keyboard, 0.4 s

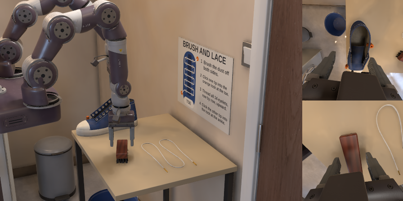R -119 722 1493, -1 100 -1, 100 1 5, 66. L -164 607 1793, 0 100 1, 26 0 -97, 84. Base. Camera 782, 0 35 94, 100 1 0

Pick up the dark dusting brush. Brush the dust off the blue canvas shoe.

R> a1 f20 x40 L> a7 f24 s23 q8
